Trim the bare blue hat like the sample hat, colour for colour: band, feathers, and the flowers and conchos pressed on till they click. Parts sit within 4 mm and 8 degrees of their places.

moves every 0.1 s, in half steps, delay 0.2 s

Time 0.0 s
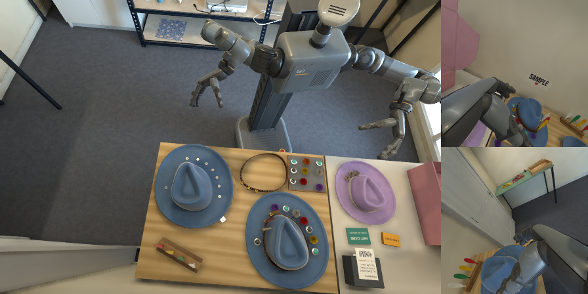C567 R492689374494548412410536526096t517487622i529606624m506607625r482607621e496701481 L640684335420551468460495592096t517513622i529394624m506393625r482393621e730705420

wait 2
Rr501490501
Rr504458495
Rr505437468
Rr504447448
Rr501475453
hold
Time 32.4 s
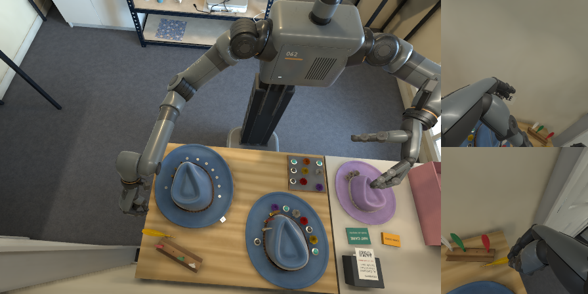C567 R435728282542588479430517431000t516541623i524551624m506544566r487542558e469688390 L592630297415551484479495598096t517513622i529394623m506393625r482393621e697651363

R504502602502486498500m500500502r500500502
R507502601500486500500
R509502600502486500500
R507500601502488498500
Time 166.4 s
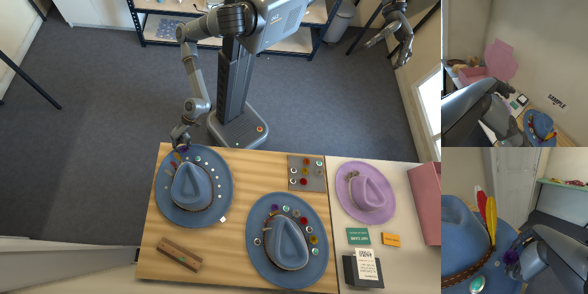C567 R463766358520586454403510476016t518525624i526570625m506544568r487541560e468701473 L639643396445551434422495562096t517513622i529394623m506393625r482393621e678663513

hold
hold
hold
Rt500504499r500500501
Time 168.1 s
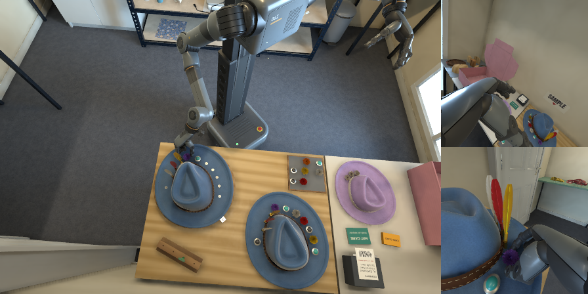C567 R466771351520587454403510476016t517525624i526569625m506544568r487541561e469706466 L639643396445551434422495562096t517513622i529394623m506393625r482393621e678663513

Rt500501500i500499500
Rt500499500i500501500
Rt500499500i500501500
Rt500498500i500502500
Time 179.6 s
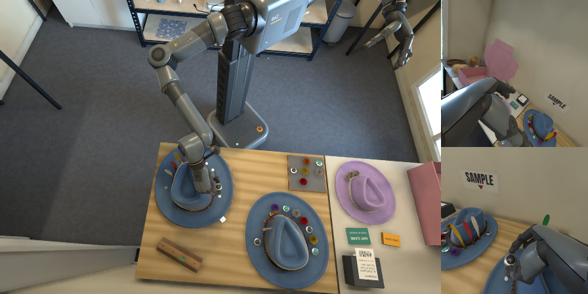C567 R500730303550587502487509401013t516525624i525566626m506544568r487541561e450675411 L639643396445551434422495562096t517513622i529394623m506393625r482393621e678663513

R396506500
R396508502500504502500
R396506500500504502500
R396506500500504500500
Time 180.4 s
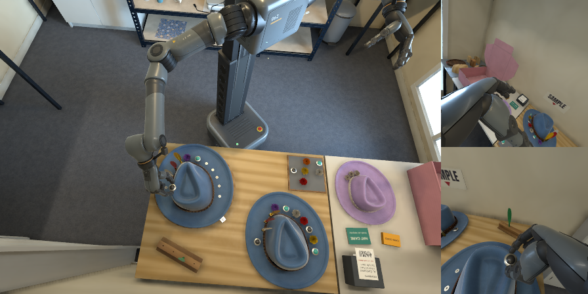C567 R454733303550586498480509402013t516525624i525566626m506544568r487541561e449677416 L639643396445551434422495562096t517513622i529394623m506393625r482393621e678663513

R422546517
R445570528500502502500
R469588535e513528501
R490590537
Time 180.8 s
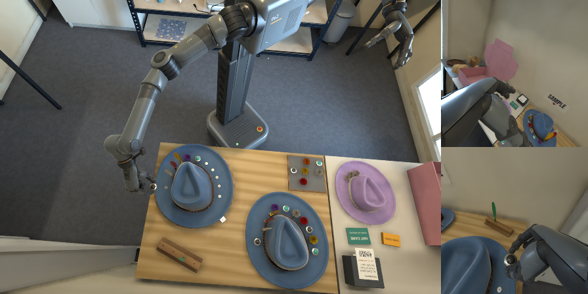C567 R433743306550586497478510403013t516525624i525566626m506544568r487541561e454682409 L639643396445551434422495562096t517513622i529394623m506393625r482393621e678663513

R502580528
R510568518
R512554508
R511540502
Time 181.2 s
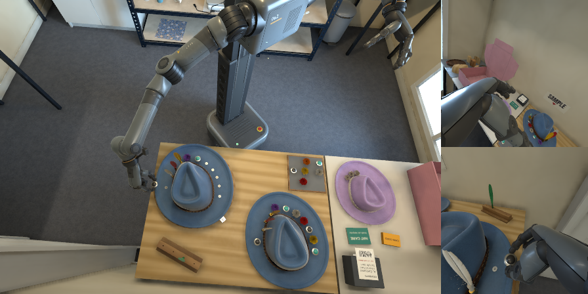C567 R433761313550587497478509403013t516525624i525566626m506544568r487541561e457689410 L639643396445551434422495562096t517513622i529394623m506393625r482393621e678663513

R506520499
hold
hold
hold
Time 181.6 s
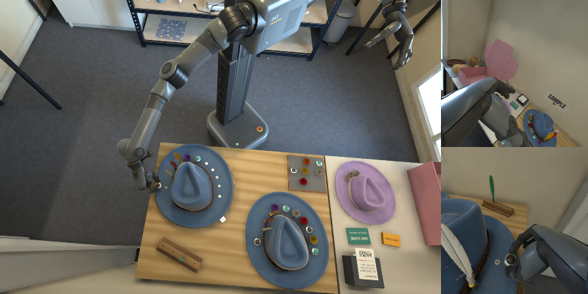C567 R434766313550587497478510403013t516525624i525566626m506544568r487541561e459691408 L639643395445551434422495562096t517513622i529394623m506393625r482393621e678663513

R516504501
R533508501
R538510504
R533508503
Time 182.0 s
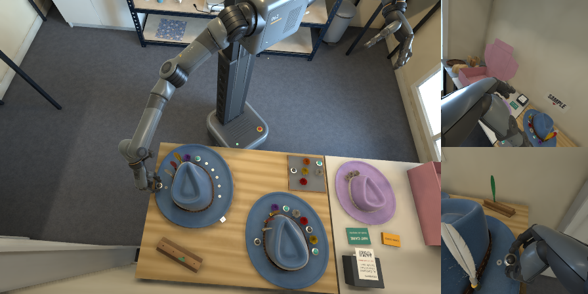C567 R438767313549587497478510403013t516525624i525566626m506544568r487541561e458692411 L639643396445551434422495562096t517513622i529394623m506393625r482393621e678663513

R520510500
R507512496
R501512494
R501510494
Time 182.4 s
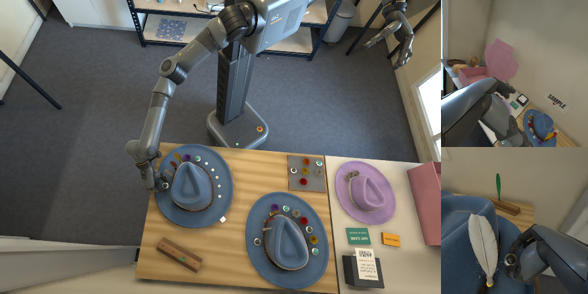C567 R442769313549587497478510403013t516525624i525566626m506544568r487541561e457693414 L639643396445551434422495562096t517513622i529394623m506393625r482393621e678663513

hold
R500502500t501504499i499496498
Rt500502500i500499500
Rt500499500i500501500
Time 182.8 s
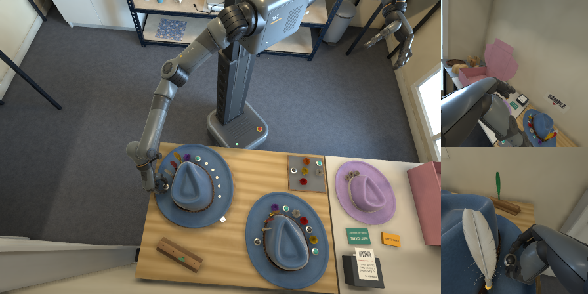C567 R442770312549587497478510403013t516525624i525565625m506544568r487541561e459694412 L639643396445551434422495562096t517513622i529394623m506393625r482393621e678663513

Rt500499500i500502500
Rt500498500i500502500
Rt500498500i500502500
Ri500502500
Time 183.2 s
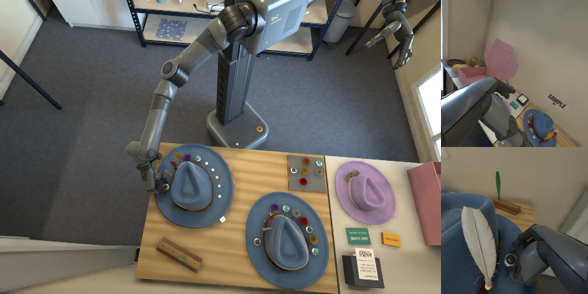C567 R443771312549587497478510403017t516522624i525568626m506544568r487541561e459694412 L639643396445551434422495562096t517513622i529394623m506393625r482393621e678663513

Ri500502500m500500501r500500501
Rt500502500m500500503r500499503
Rm500500505r500499504
Ri500499500r500499504
Rm500500503
Rt501502500
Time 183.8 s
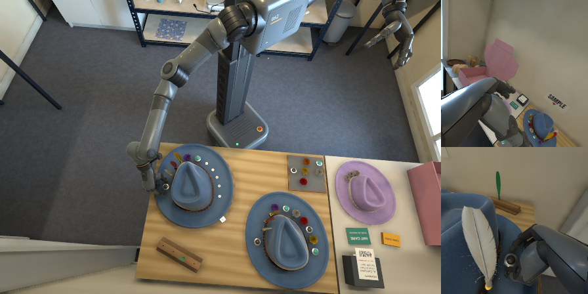C567 R443771312549587497478510403017t516523624i526570626m506543572r487540564e459694412 L639643396445551434422495562096t517513622i529394623m506393625r482393621e678663513

R500498500
R500488500
R500480500
R500482500t500502499
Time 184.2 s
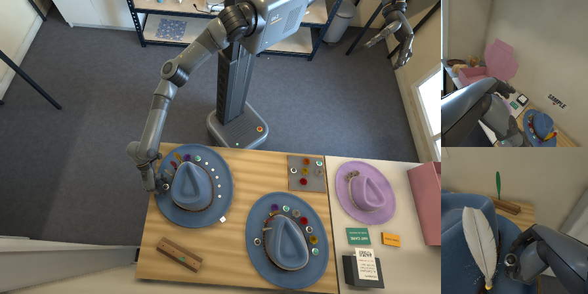C567 R443770312550587497478510403016t517523624i525569626m506543574r487540565e458694412 L639643396445551434422495562096t517513622i529394623m506393625r482393621e678663513

R500488502500502500500t500504499i499495499m500500501r500500501
R500496502504508499500t500505500i499493500
R500504500508512498500t500507500
Rt500503500i500494500
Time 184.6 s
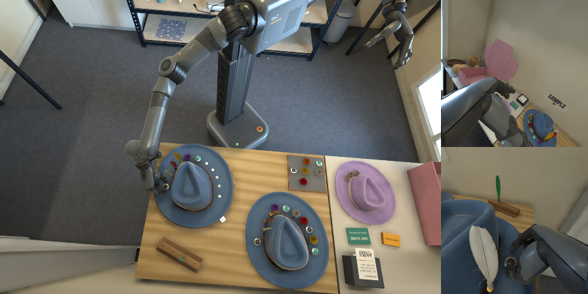C567 R442767312549587497475511404010t517527623i525565625m506543575r487540566e457692415 L639643396445551434422495562096t517513622i529394623m506393625r482393621e678663513

R500502500t500504500
Rt500503500
R500502502t500501500
R500504500t500506498i499492497m500500499r500500499
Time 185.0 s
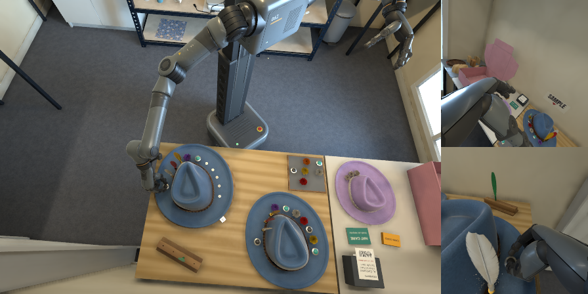C567 R443768312550587497472513405002t517532623i525559625m506543575r487540566e457692414 L639643396445551434422495562096t517513622i529394623m506393625r482393621e678663513

R500508500t500501500i500499500m500501500r500500501
R500516500t500504499i499495498m500500499r500500499
R498522500t500504499i500497499m500500498r500500498
R498530502m500500497r500500497
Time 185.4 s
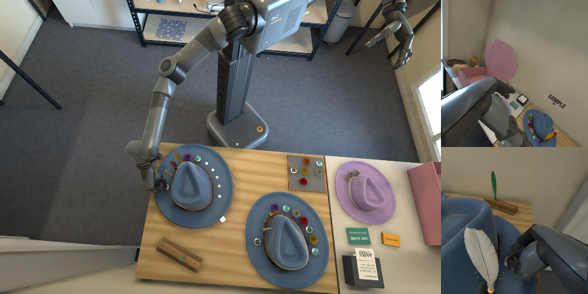C567 R442768312550587497472513405000t517535623i524555624m506544575r487540566e457693414 L639643396445551434422495562096t517513622i529394623m506393625r482393621e678663513

R498536502m500500497
Rr500501498
Rm500500498
hold
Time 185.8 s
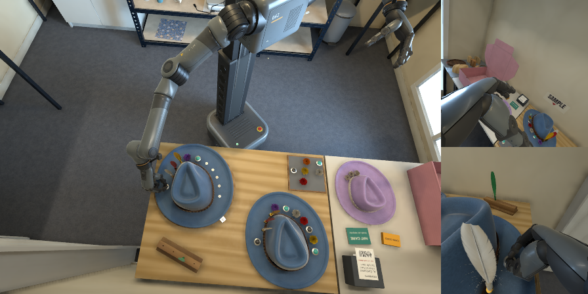C567 R442769312550587496472512405000t519535623i524554624m506544571r487540564e459693411 L640643397445551434422495562096t517513622i529394623m506393625r482393621e678663513

hold
hold
R501514504e491494514
R501494504t498502500i500501500m500500501r500499501
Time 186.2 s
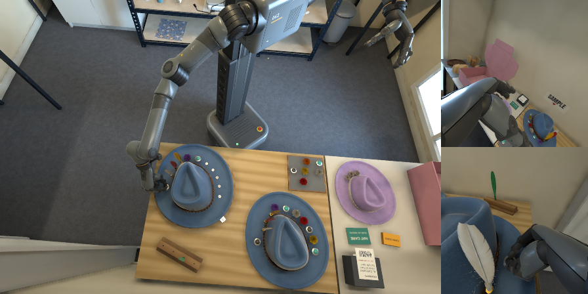C567 R442769312550586497472512405000t520534623i524554624m506544570r487541563e459694411 L640643397445551434422495562096t517513622i529394623m506393625r482393621e678663513

R490468502498496500500t498496501i501505501m500500503r500499503
R476440501494492501500t499492501i501509501m500500505r500499504
R475420506494492501500
R479412507
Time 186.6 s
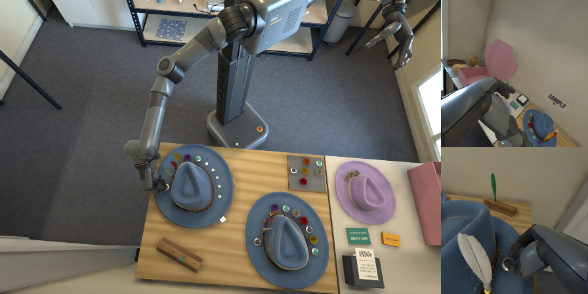C567 R439763312550587497475511404002t517533623i525559624m506544573r487540565e455689415 L639643395445551434422495562096t517513622i529394623m506393625r482393621e678663513

R482408502498498498500 L500500500
R484404499500498498500
R487400499e475446516 L500500498
R495400503
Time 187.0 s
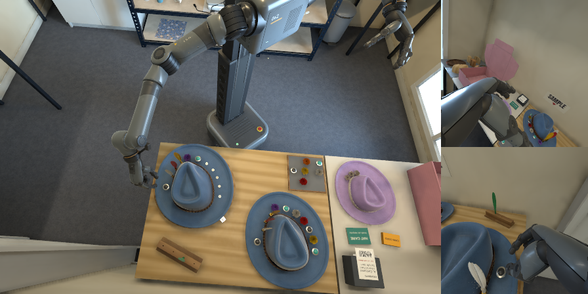C567 R435742313550587496477509403009t517529623i525564625m506544575r487540567e449681419 L639643396445551434422495562096t517513622i529394623m506393625r482393621e678663513

R513402514500496500500
R531408522500492500500t500497500i500503500
R553428529502488498500t500491500i501509500
R571448536502484498500t500486500i501514500e495508544
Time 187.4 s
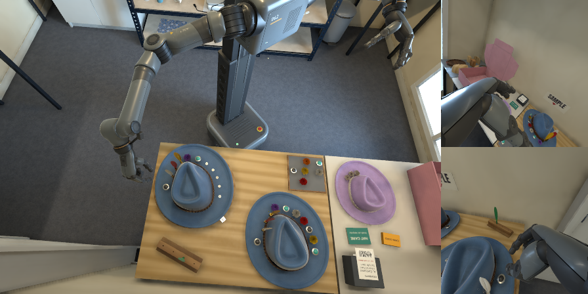C567 R438720315549587498480509402009t517528623i525565625m506544575r487540567e445671425 L639643396445551434422495562096t517513622i529394623m506393625r482393621e678663513

R577462536500484500500t500488500i501512500e505540540
R575470535500486500500e505534534
R559478528500488498500
R539486518502492498500e503512512
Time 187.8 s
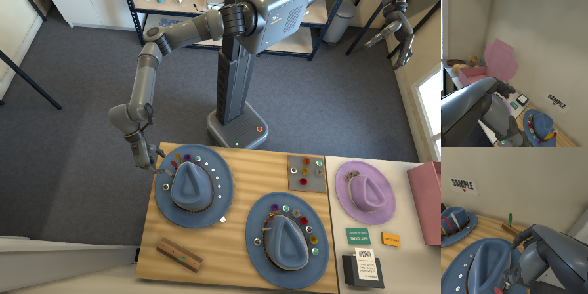C567 R453711323549587503490509401030t517515623i526578625m506544575r487540567e444675435 L639643396445551434422495562096t517513622i529394623m506393625r482393621e678663513

R518494508502496498500t500499500e505516503
Re502508500 L498500498
R500502498
hold
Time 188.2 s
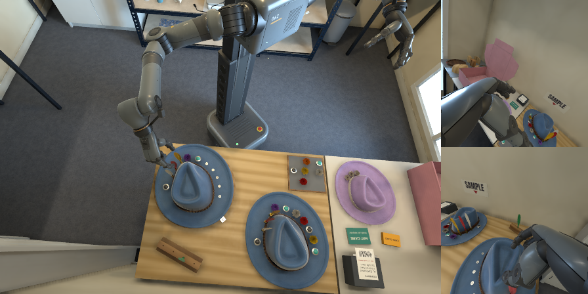C567 R459709326550587505494510401031t517514623i526579625m506544575r487540567e445677436 L639643396445551434422495562096t517513622i529394623m506393625r482393621e678663513

hold
B500500495
B500500487
B500500477
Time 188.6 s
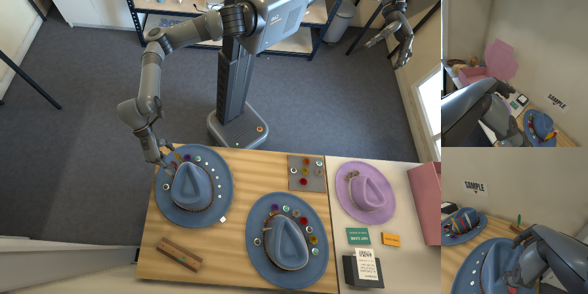C567 R458709326550586506494510401031t517514623i526579625m506544575r487540567e445677436 L639643395445551434422495562096t517513622i529394623m506393625r482393621e678663512

R496500501 L498500498 B501500469
B501500461
L498500498 B501500454
B501500447
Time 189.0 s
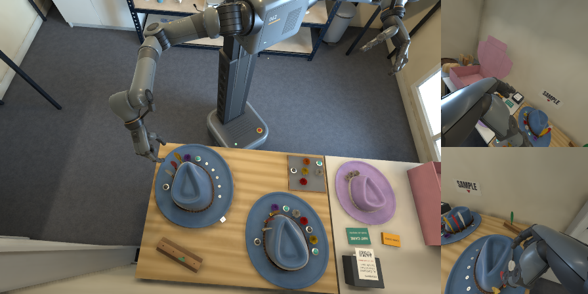C567 R444709335550586501485510402031t517514623i526579625m506544575r487540567e441677446 L631643387439551439428495569096t517513622i529394623m506393625r482393621e681663500

R498500502 B501500440
B501500435
B502500430
B502500426
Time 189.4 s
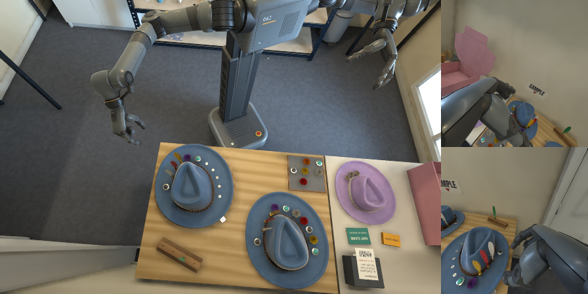C567 R423709352550586493470510405031t517514623i526579625m506544575r487540567e437677460 L615643375430551449439495579096t517513622i529394623m506393625r482393621e682663483

L498500498 B501500423
B501500422
B501499419
R498500502 B501499419
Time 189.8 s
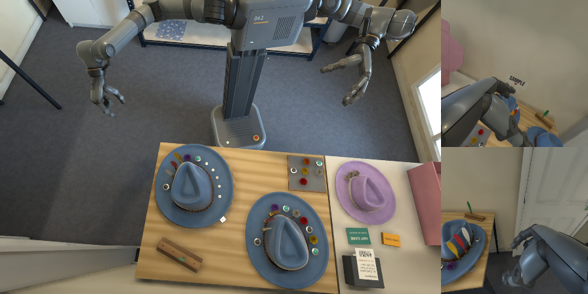C567 R394709389546586481447510416031t517514623i526579625m506544575r487540567e435677492 L585643361420551469462495592096t517513622i529394623m506393625r482393621e677663444

B501499420
B502499422
B502499425
B501499429
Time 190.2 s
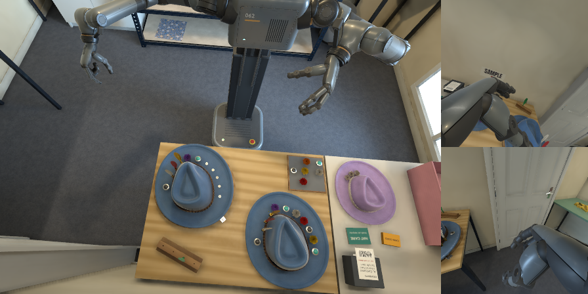C567 R377709424541586471430510429031t517514623i526579625m506544575r487540567e439677512 L558643356415551487483495598096t517513622i529394623m506393625r482393621e667663421

R502498500 B500499433
B500499438
B501499443
L502500500 B501499451
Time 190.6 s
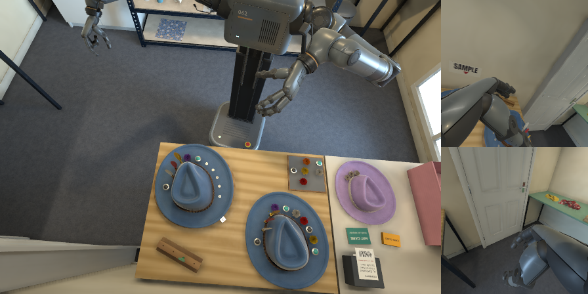C567 R368709466533586462415510448031t517514623i526579625m506544575r487540567e451677540 L528643357414551508506495600096t517513622i529394623m506393625r482393621e647663391

R499500496 B500499459
R501500496 L503500497 B500499467
B500499474
R502500500 B500499483
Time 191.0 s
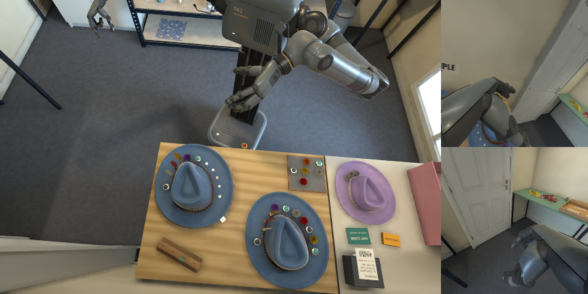C567 R367709487528586458409510459031t517514623i526579625m506544575r487540567e458677550 L513643360416551518518495598096t517513622i529394623m506393625r482393621e636663381

R499500496 L502500500 B500499492
hold
hold
hold
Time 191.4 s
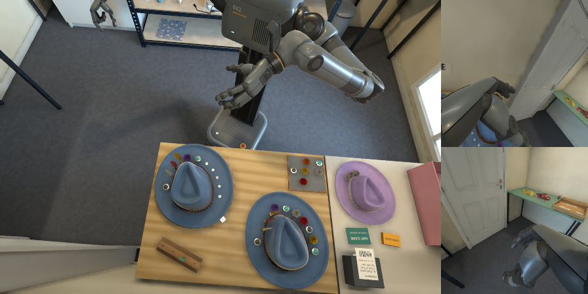C567 R368709495526586457408510463031t517514623i526579625m506544575r487540567e462677555 L508643361417551522523495597096t517513622i529394623m506393625r482393621e631663376

hold
hold
hold
L500500500
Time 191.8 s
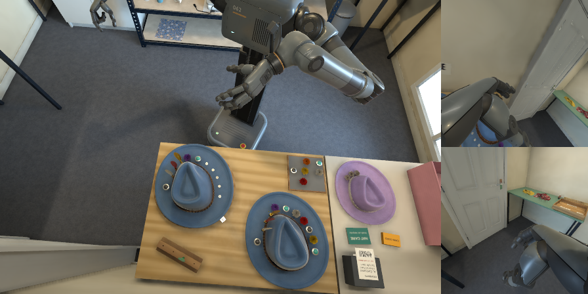C567 R368709495526586457408510463031t517514623i526579625m506544575r487540567e462677555 L508643361417551522523495597096t517513622i529394623m506393625r482393621e631663376

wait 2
B500500500
Lm500509501r500504501
Lm500534493r502523500
Li500501500m500555472r505557482
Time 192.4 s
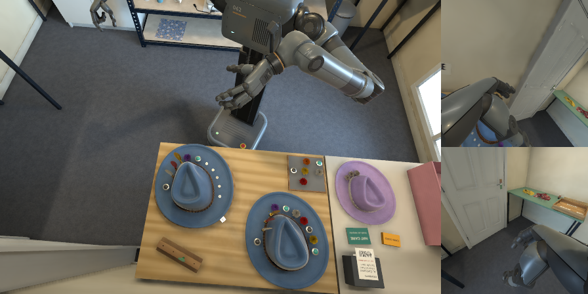C567 R368709495526586457408510463031t517514623i526579625m506544575r487540567e462677555 L508643361417551522523495597096t517513622i529394623m506393625r482393621e631663376

Lm500551457r505560457
Lm500528462r503540451
Lm500509479
Lm500503492r500502487
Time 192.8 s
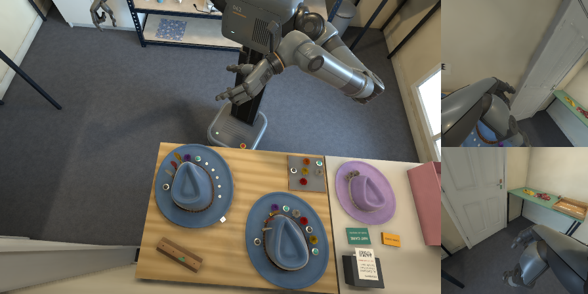C567 R368709495526586457408510463031t517514623i526579625m506544575r487540567e462677555 L508643361417551522523495597073t517513622i529395624m506452592r487455593e631663376

Lm500501494r500501494
L500500502504500501500t500496501i499509501m500500496r500500495
L499502504516500507500t500491502i499514502r500499496
L496502509530498514500t500489501i499516501
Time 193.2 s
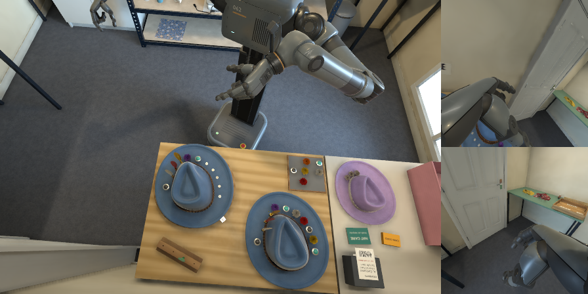C567 R368709495526586457408510463031t517514623i526579625m506544575r487540567e462677555 L508643361417551522523495597071t517513622i529395624m506457576r487461570e631664376

L496502511548496522500t500488500i499513500
L496500511561496526500t500488500i499511500
L499498506567494526500t500487500i499512500
L500496502569492528500t500486500i500505500
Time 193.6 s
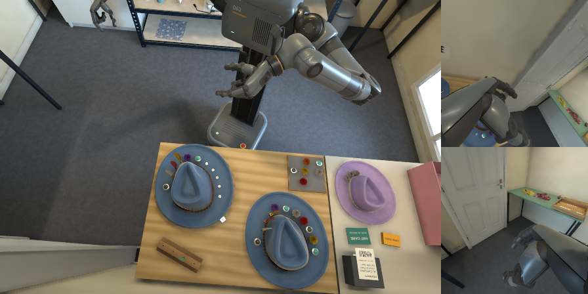C567 R368709495527586457408510463031t517514623i526579625m506544575r487540567e462677555 L507642364411532532523471593048t517499623i527414625m506456575r487460567e630671377

L503496495569492528500t500488500i500505500
L506496490569490526500t500495500i499508499m500500499
L509496484571488526500t500504500i500501500m500500499
L511496477571488524500t499500500i500501500m500501500
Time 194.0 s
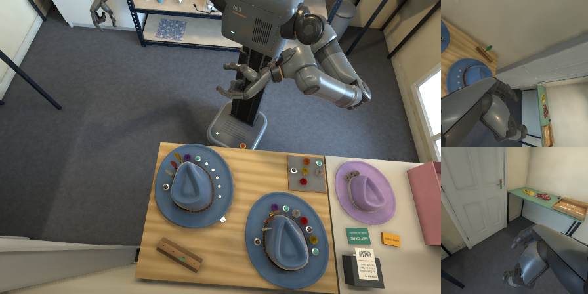C567 R368709495527586457408510463031t517514623i526579625m506544575r487540567e462677555 L507640363406494534529433568029t517484623i526423625m506456575r487460567e629681380

L514500472571488524500t500492499i499508499m500501500
L516504468571488524500t502473495i498526493m500500498r500500497
L518506461570486522500t500498500i500499500m500499500r500501500
L522510458570486522500r500500501
